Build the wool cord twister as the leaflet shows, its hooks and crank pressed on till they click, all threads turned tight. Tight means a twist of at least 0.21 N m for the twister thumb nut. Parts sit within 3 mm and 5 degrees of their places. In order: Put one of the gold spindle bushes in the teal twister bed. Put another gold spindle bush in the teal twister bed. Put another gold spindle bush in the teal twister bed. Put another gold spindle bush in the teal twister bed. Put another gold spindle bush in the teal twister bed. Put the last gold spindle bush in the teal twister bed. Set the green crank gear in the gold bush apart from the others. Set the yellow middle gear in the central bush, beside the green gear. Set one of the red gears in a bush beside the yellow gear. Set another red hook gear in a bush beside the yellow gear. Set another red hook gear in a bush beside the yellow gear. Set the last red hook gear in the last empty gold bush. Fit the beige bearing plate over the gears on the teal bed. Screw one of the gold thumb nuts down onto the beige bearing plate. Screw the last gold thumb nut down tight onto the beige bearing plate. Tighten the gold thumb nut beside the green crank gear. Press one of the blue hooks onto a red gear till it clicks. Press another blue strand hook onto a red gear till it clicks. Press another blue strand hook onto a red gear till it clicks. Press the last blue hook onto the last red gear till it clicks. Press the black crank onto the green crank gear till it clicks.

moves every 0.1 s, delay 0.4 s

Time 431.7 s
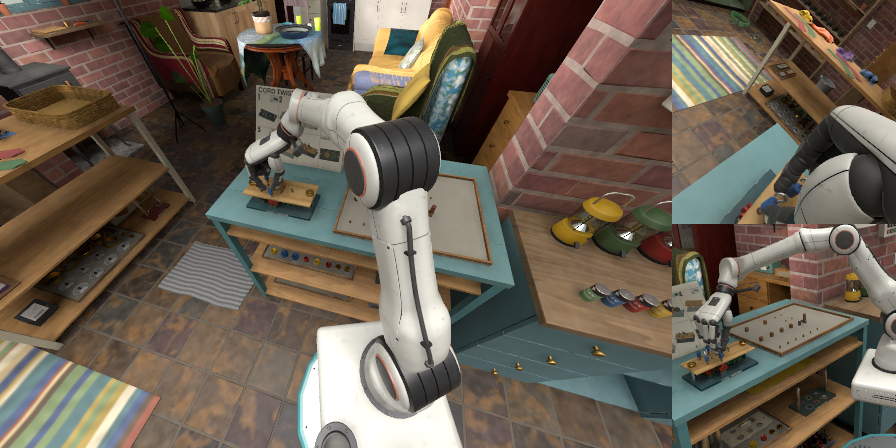C550 R446626400492600500400492496007t521547676i522586678m509563597r486558586l469556578e522540314 E494551

R502485499r500500502
R501481500
R501480499t500497501i500503500m500499502l500501502
R502478499t500492500i499508499
R505477499500501500500t500489500i499511500
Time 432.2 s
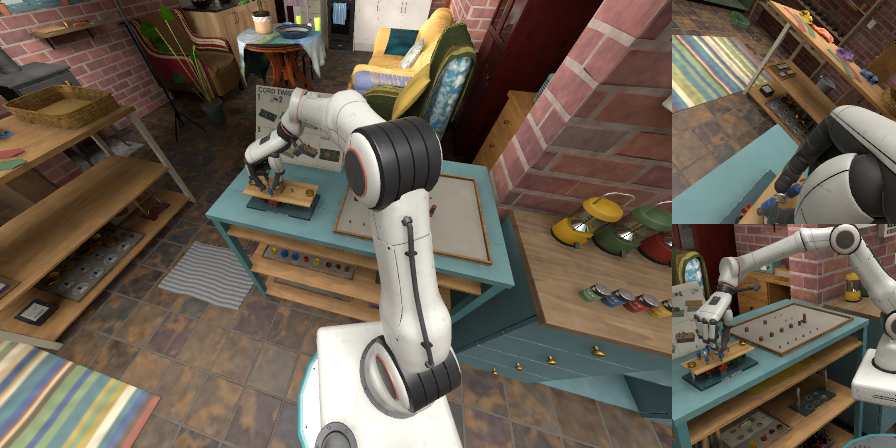C550 R446624400492600500400492496007t521547676i522586678m509563603r486557593l470554583e522539313 E494551

R516483498500504500500
R527490497499507500500
R539496497499510500500i500502500
R548498497500513500500
R552499496500516500500
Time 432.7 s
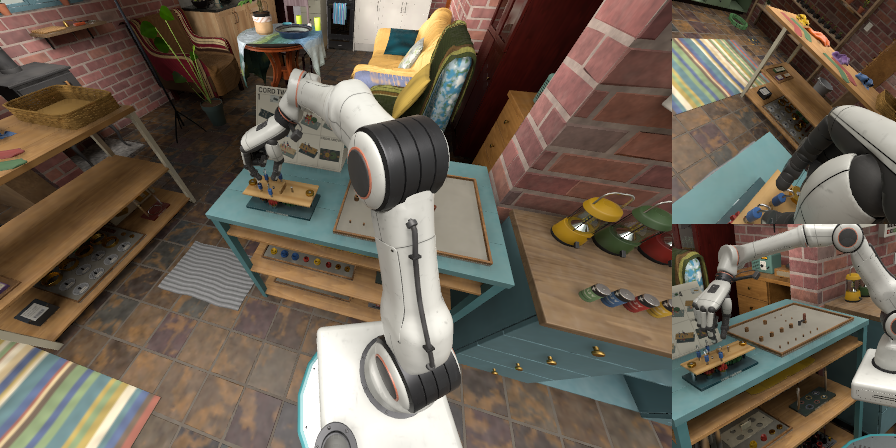C550 R447613400492600501400492497019t521538677i521595678m509562605r486557594l470556585e524537310 E494551

R551499496500517499500
R551500496500517498500
R550499495499517498500
R549499496499517499500
R548499496500517499500
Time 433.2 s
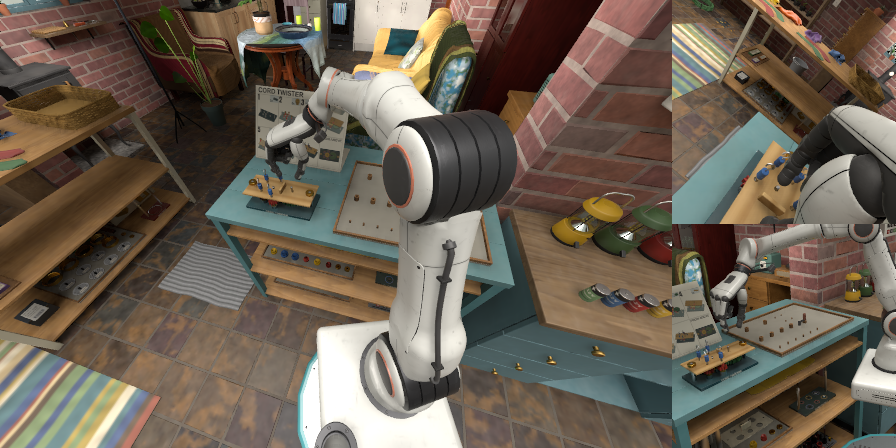C550 R471612399492600502403492522024t521535676i522598678m509562605r486557594l470556585e534529295 E494551

R547499496500518498500
R546499496499518498500
R545499497499517498500
R545500497500517498500
R545500497500518498500
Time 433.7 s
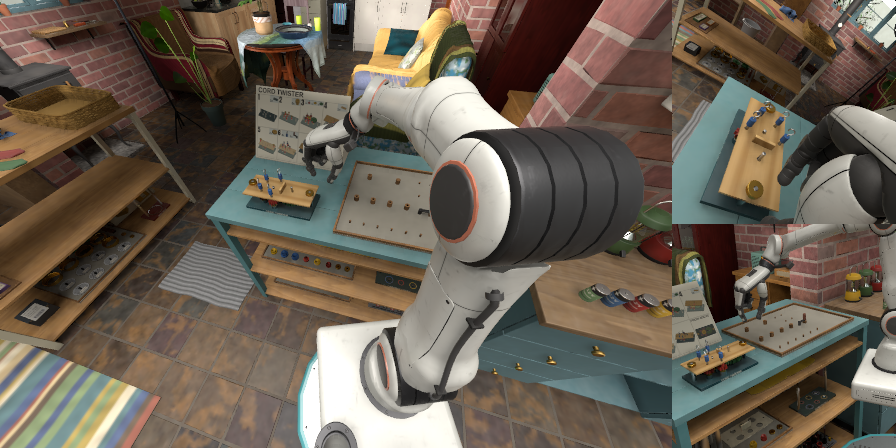C550 R498612397493600504415492552024t521535676i522598678m509562605r486557594l470556585e540525280 E494551

R543499497500518498500
R544499497499517498500
R544499497499517499500
R544500497500517499500
R545499497500518498500
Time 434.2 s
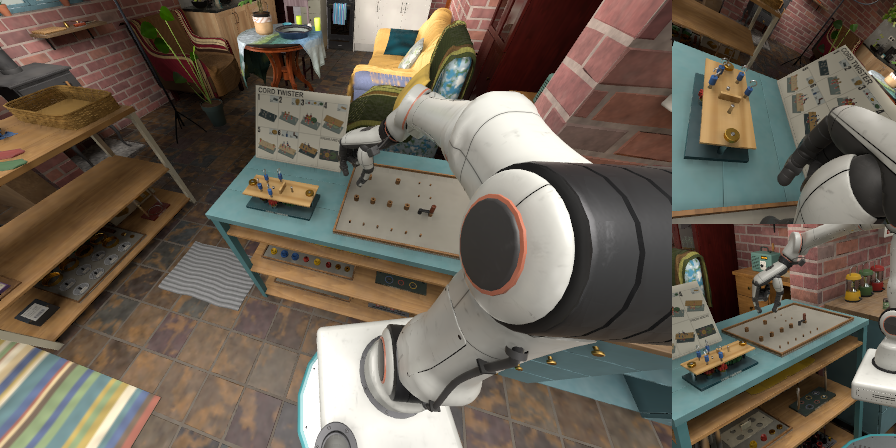C550 R525612396495600505441493580024t521535676i522598678m509562605r486557594l470556585e540525269 E494551

R546499497499518498500
R547499498499518498500
R548499498500518498500
R549500497500518498500
R550504497499517499500
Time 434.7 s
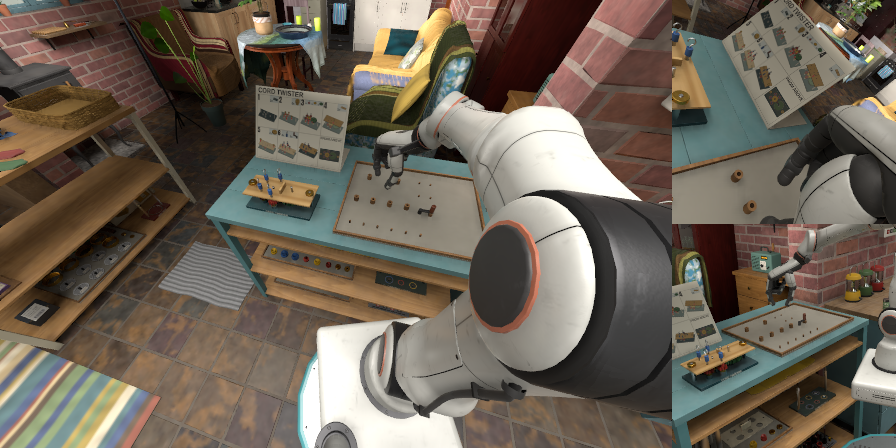C550 R547612394497600505467494594024t521535676i522598678m509562605r486557594l470556585e539525264 E494551

R549510498499517499500
R542520498499516498500
R534529498500514498500
R523537499500513498500
R514540500500512498500
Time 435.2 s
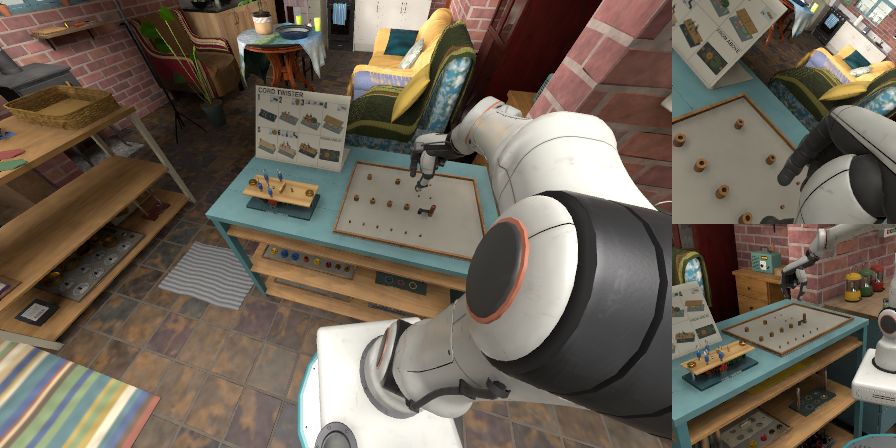C550 R573613393498600505500495600024t521535676i522598678m509562605r486557594l470556585e539525266 E494551

R506535500500507498500
R501525500
R500512500
R500505499500500499500
hold
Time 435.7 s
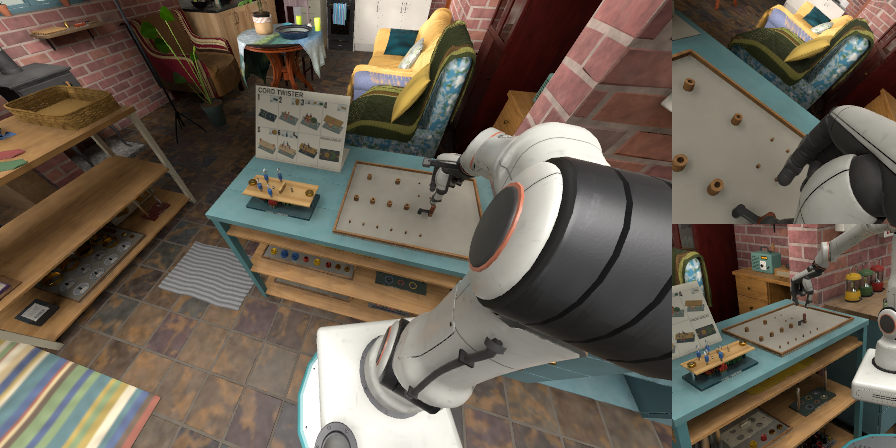C550 R588633392500600504525496597024t521535676i522598678m509562605r486557594l470556585e542525273 E494551

R499499500
hold
R500500500t500503500i499497500
R499507501t500509500i500491500
R497514501t500502500i500498500
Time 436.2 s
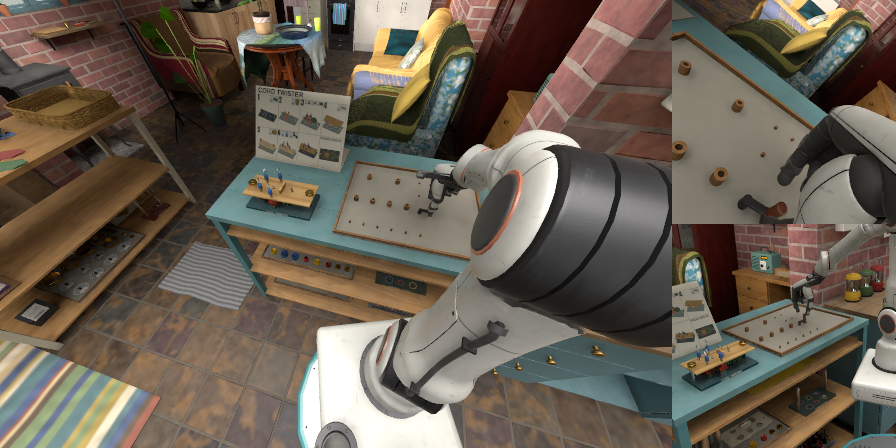C550 R588636392501600504526496597024t521535676i522598678m509562605r486557594l470556585e543525274 E494551

R497519501t501506499i501494499m500500498r500500498l500500498
R499520500500499500500t500502500i500496500m500500501r499500500l500500499
R500517500t500503500
R500514500t500502500i500497500r500500501l500500501
R500507500t500500501
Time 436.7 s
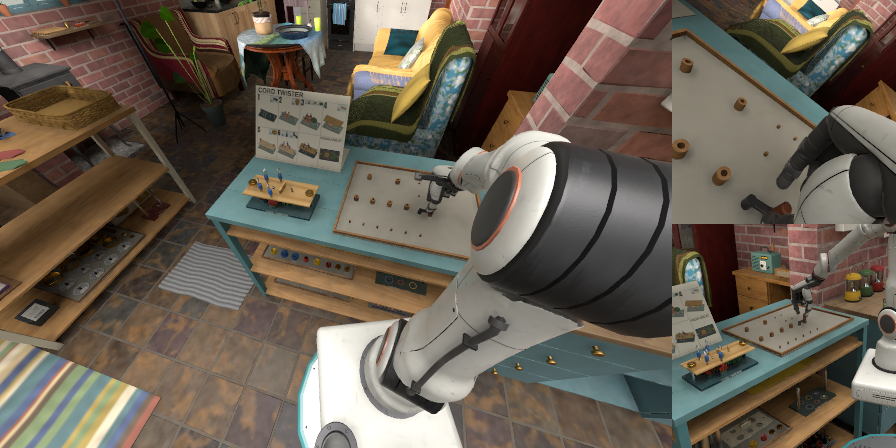C550 R587640392501600504526496597016t521540677i522593678m509562605r486557594l470556585e544525277 E494551

Rt500503500i500495499m500500499r500500499l501500500
Rt500501500i500499500m499500500r500501500l501500500
Rt500503499i500499500r500500499
Rt500506499i500496499m500500497r500500498l500500498
Rt500504500i500496500m501500500r500500501l500499500
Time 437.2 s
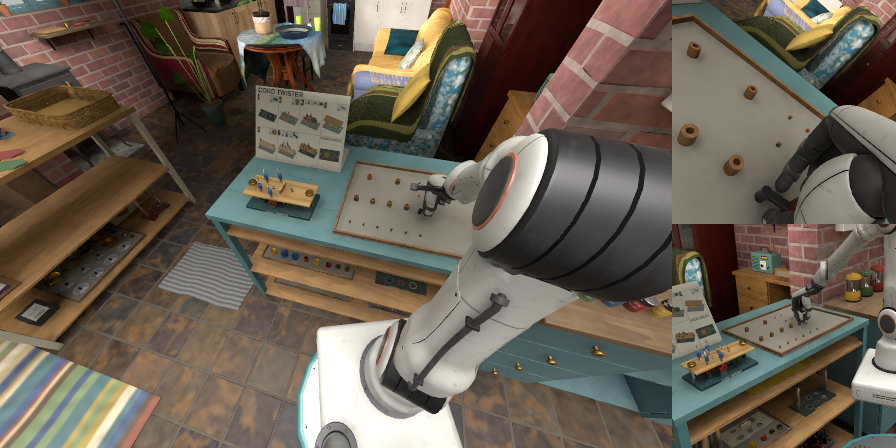C550 R587648392501600504525496597010t522544677i522587678m509562606r486557594l470556585e546526280 E494551

Rm500500501r500500501l500500501
Rt499502501i500498501m500500502
Rt499503500i500496500
Rt500504500
Rt500502499i500498499
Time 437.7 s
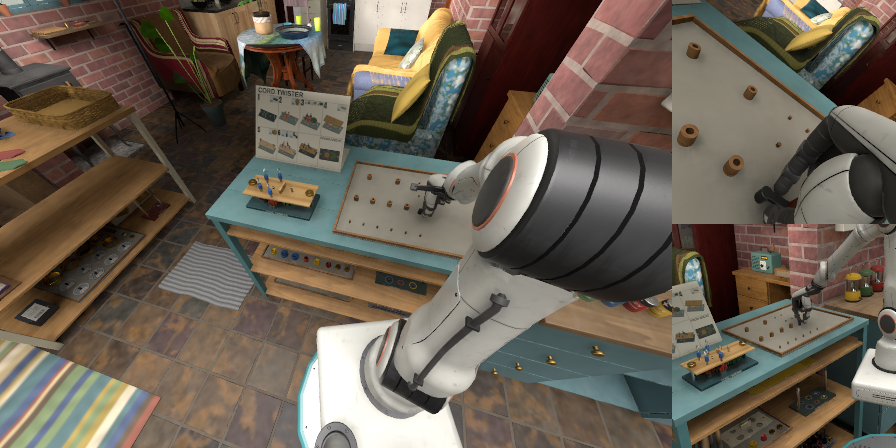C550 R587648392501600504525496597002t522549676i523582678m509562604r486557593l470555584e546526280 E494551

Rt501505498i501495498m500500498r500500498l500500498
Rt501509497i502491497m500499495r500500496l501500496
Rr500500496l501501496
Rm500500495r500500496l501501496
Rm500500495r500500496l501501496
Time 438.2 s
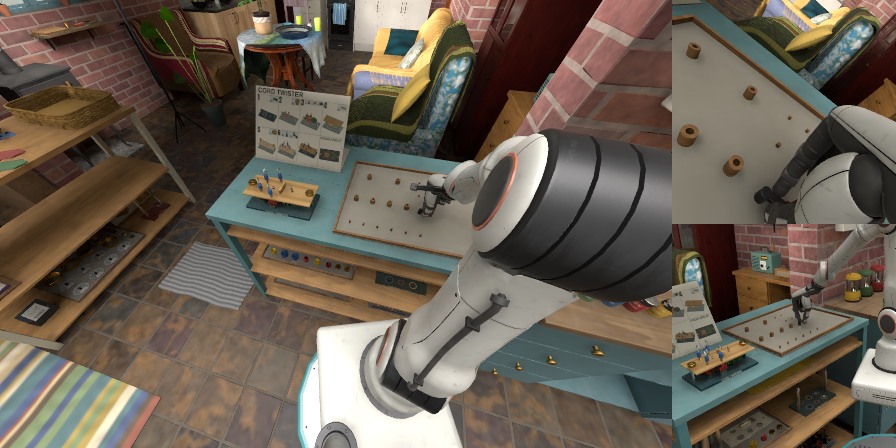C550 R587648393501600504525496597000t521551676i523581678m509562605r486557594l470556585e546526280 E494551

Rr500500496
Rm500500496r500501496l500501497
Rm500500496r500501496l500501497
hold
R499500500m500500496r499501496l500501497
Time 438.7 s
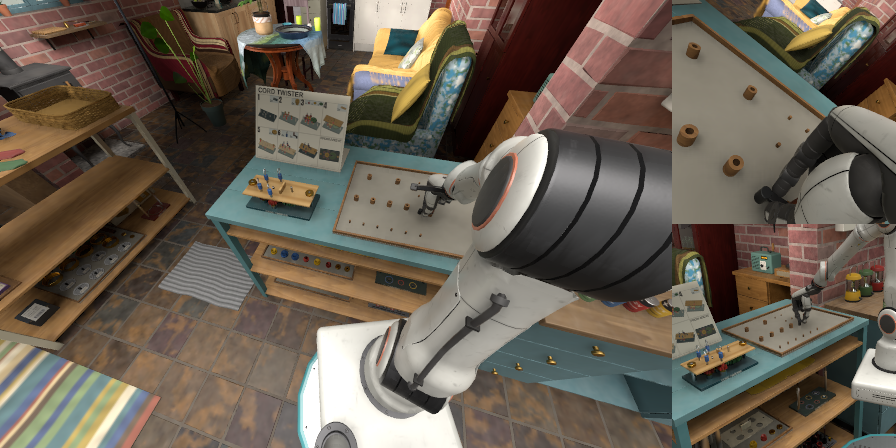C550 R587648393501600504525496597000t522551676i523580678m509562597r486557587l470557578e546526280 E494551

hold
R499500499m500501497r499501497l500501498
Rm500501497r500502498
hold
hold
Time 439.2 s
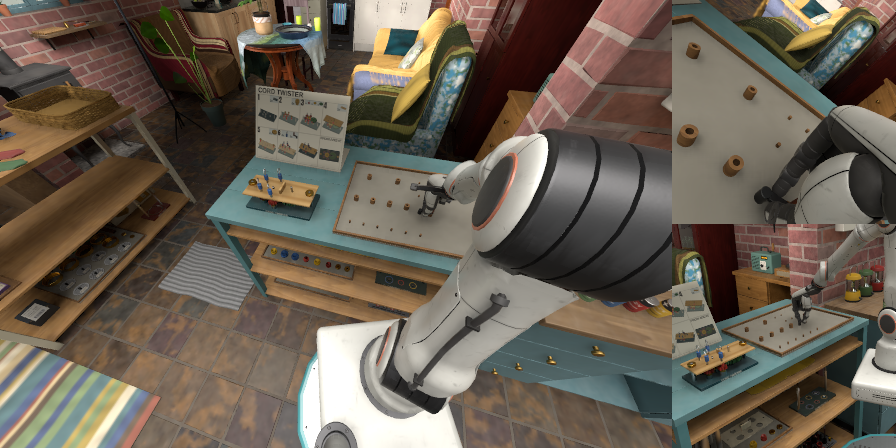C550 R587648393501600504525496597000t521551676i523580678m509562592r486558581l469559574e546526280 E494551

R499489500m500501499r499502499
R499477500
R497463500500496500500
R494456500500492500500
R486456501500490500500
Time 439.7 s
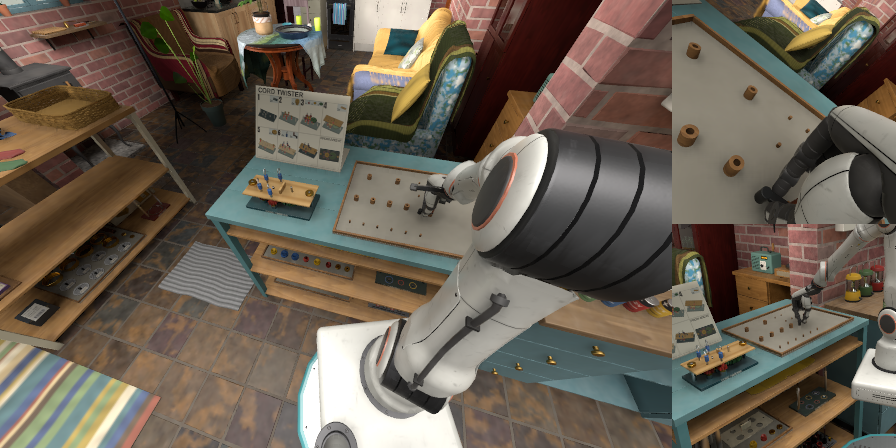C550 R586647392501600504525496597000t521552676i523580678m509563589r486560580l469559573e545525280 E494551

R477460503500487500500
R467470506499485500500
R459479507499484501500t502507498
R453488508500483501500
R450494508500483501500
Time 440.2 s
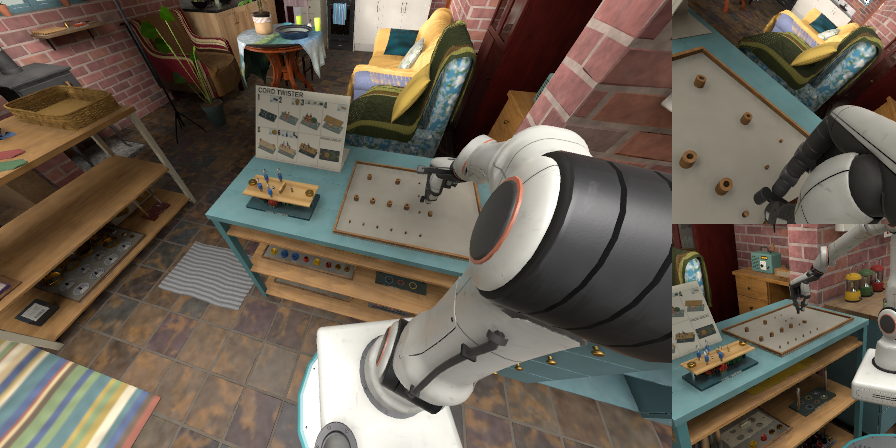C550 R582627393501600505513495599000t521552676i523580678m509564588r485561579l469559573e541525270 E494551

R449499508500482502500
R450500508500481502500
R452499508500482502500
R453499507500482502500
R452500507500481502500
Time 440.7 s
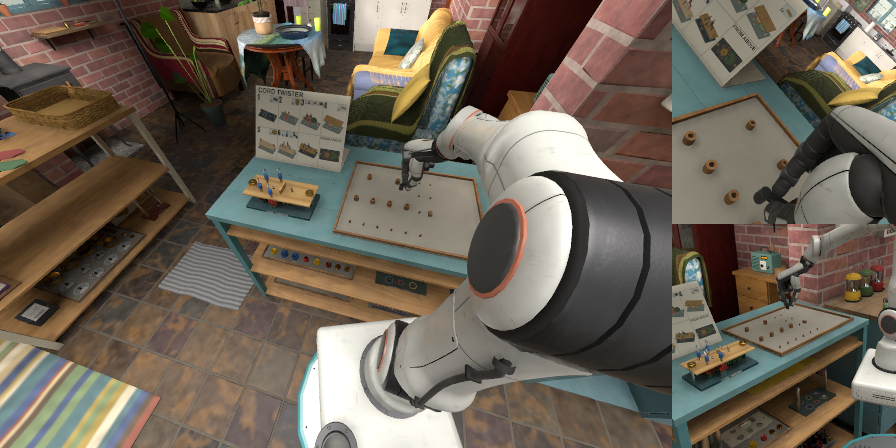C550 R558619397501600504482496598000t522551676i523580678m509564588r485561579l469559573e540525269 E494551

R452500508500481502500
R452500508500482502500
R451499508501482502500
R451499507501482502500
R451500507500482501500
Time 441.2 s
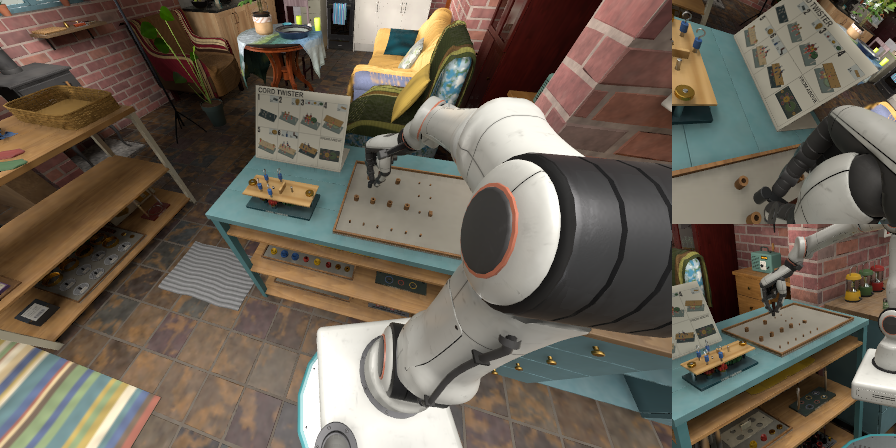C550 R529619402499600503446497584000t522551676i523580678m509564588r485561579l469559573e541525277 E494551

R450500508500481501500
R448499508500481502500
R449499508500483502500
R448500508501483502500
R449500508501484502500
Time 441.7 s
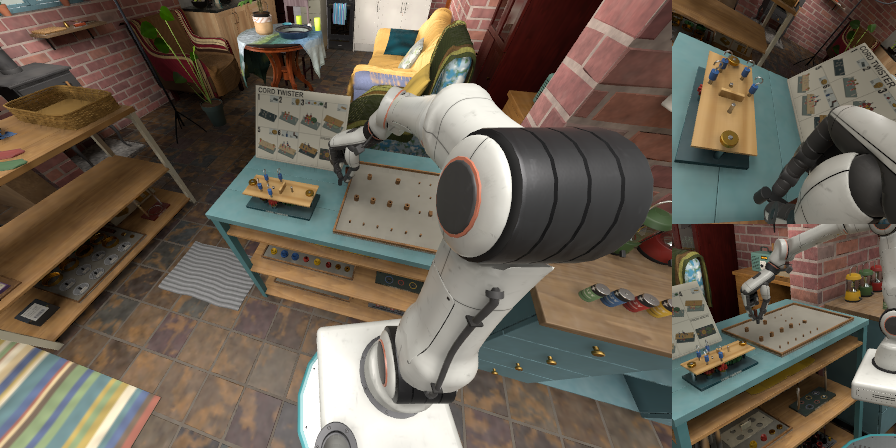C550 R505619406499600502423498564000t522551676i523580678m509564588r485561579l469559573e539527290 E494551

R451500507500486502500
R459502506500489502500
R470506504501492502500
R485512502501496502500
R495516501
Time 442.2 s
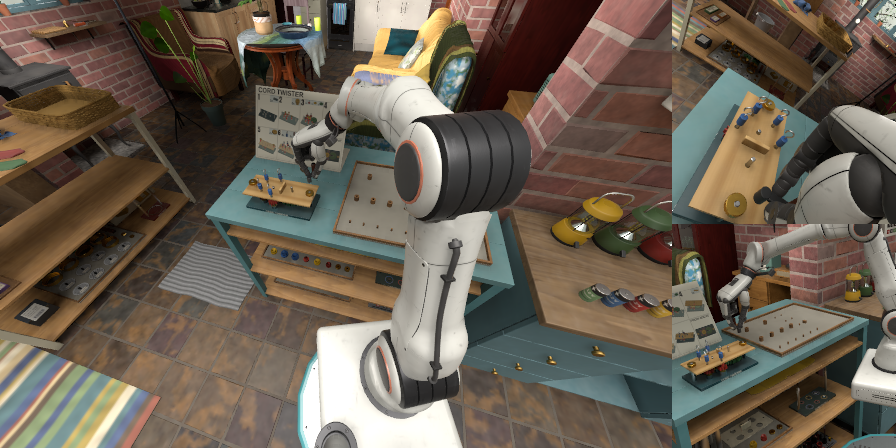C550 R474619410498600500406498534000t522551676i523580678m509564588r485561579l469559573e532533305 E494551

R500511500
R501504499
hold
hold
hold
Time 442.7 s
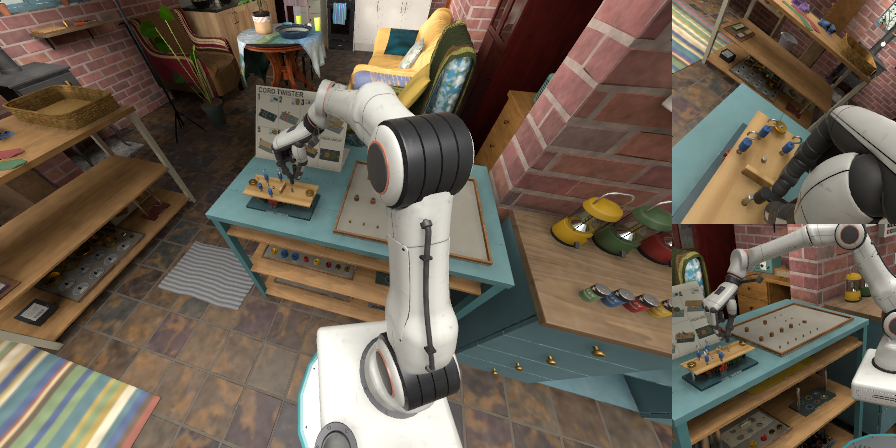C550 R466625412496600500404497526000t522551676i523580678m509564588r485561579l469559573e529537311 E494551

hold
R501498499
R502498499
hold
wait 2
R500499499
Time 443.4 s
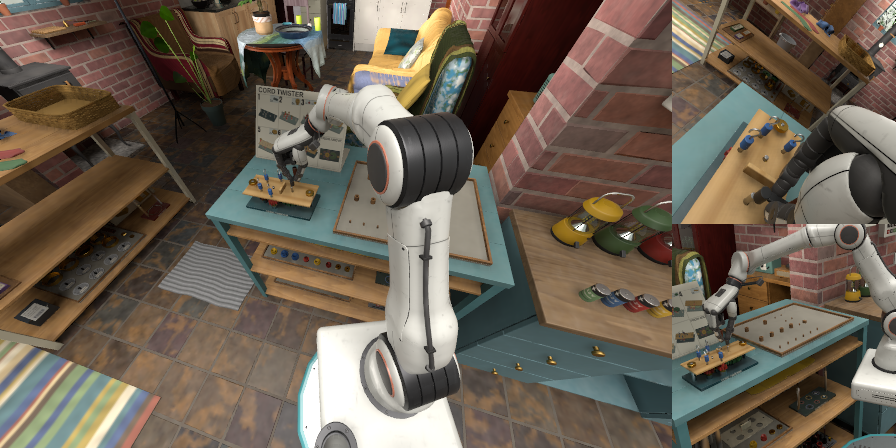C550 R466625412496600501404496527000t522551676i523580678m509564588r485561579l469559573e529536311 E494551

R499500497
R498501496t502508498i500492497
R498501496501500500500
R499501497
R500501498
R501501499
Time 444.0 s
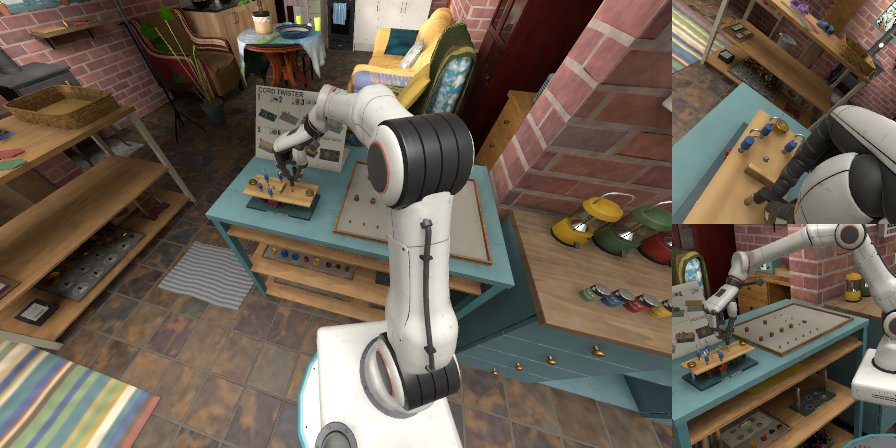C550 R465626411496600501404496527000t522551676i523580678m509564588r485561579l469559573e529536311 E494551

R501501499
R501502499
R501503499
R501503499
R501503499
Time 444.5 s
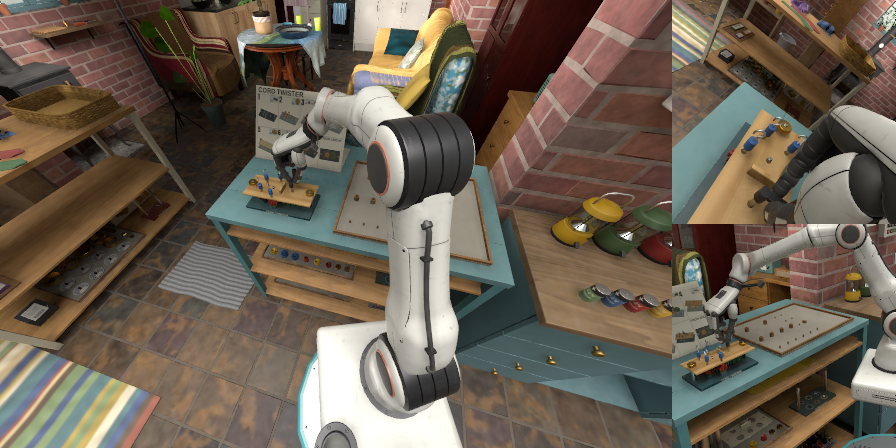C550 R465627411496600501404496527000t522551676i523580678m509564588r485561579l469559573e529536310 E494551

hold
R501500499
hold
hold
Rt501504499i501496499
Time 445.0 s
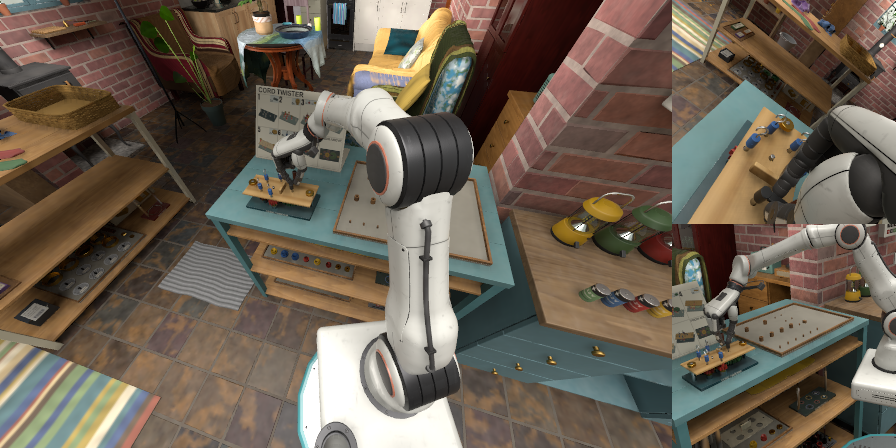C550 R465629411496600501404496527001t522550676i523580678m509564588r485561579l469559573e528536311 E494551

Rt500499500i500499500l500500501
Ri500501500l500500501
Rt500498500i500502500l501500500
Rt500498500l501500500
Rt500497500i499503500
hold
Rt500499500i499503500m500498507r501497504l501498505
Ri500503500m500499506r500498505l500499505
Rm500498511r500497509l501497507
R501497499i500501500m499500507r500499506l500500504
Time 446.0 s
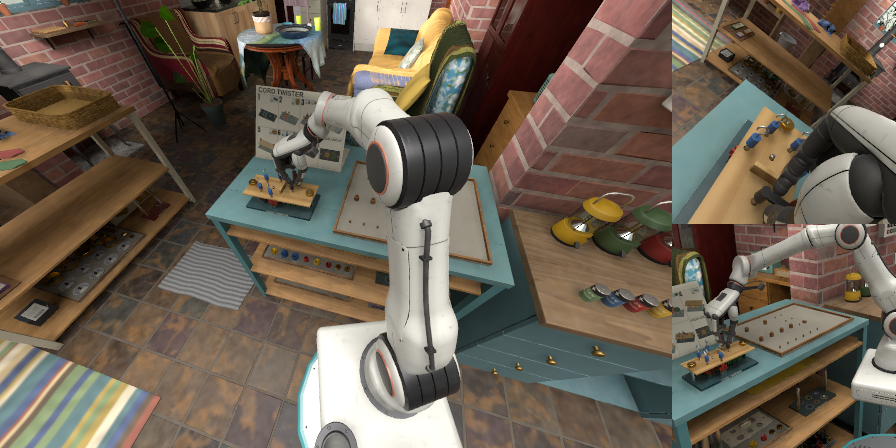C550 R465629411496600501404496527006t522547676i522583678m509564588r485561579l469559573e528536311 E494551

R501494499m500500504
R501491499m500500503r500500503l501500502
R501490500m500500503r500500503l501500502
R500492497r500500503
R500496493m499500503r500500503l500499502
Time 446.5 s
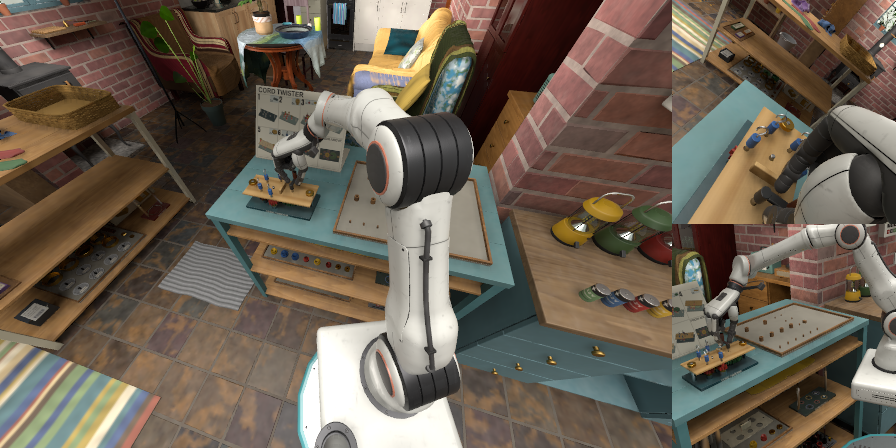C550 R465627411496600501404496527006t522547676i522587678m509562600r486558589l469557581e528536310 E494551

R500499490m500500503
R500499489
R499499491l501499501
hold
hold
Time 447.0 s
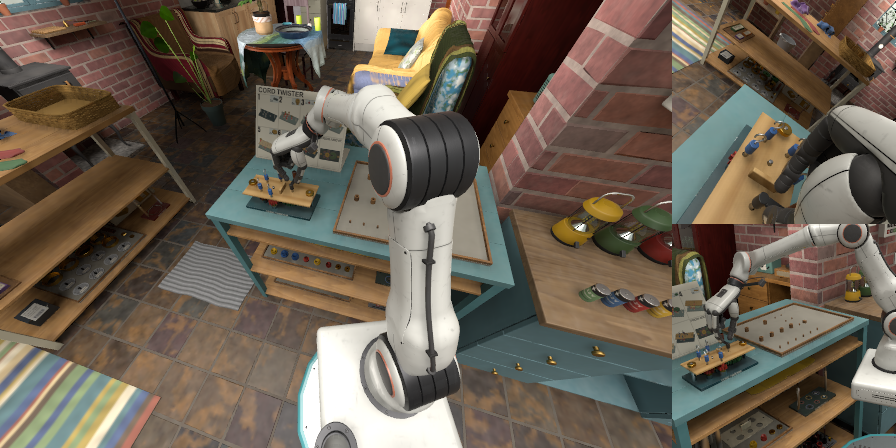C550 R465625408496600502404496527006t522547676i522587678m509562604r486558593l469556584e529535308 E494551

Rt500502500i500498500
Rt499504500i500496500
Rt499504500i500496500
Rt499504500i500495500
Rt500504500i500495500
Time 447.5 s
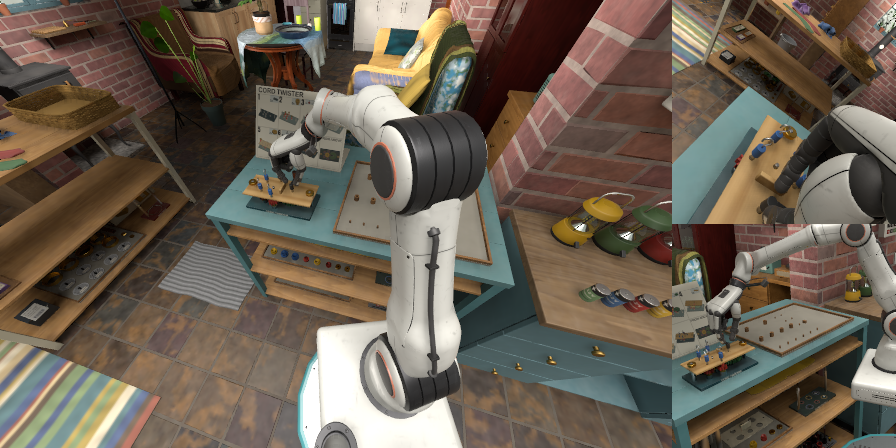C550 R464625406496600502404496527006t522547676i522586678m509562605r486558593l470555585e529534306 E494551

Rt500504500i500495500
Rt500504500i500495500
Rt500504500i501495500
Rt500504500i501496500
Rt500502500i500498500
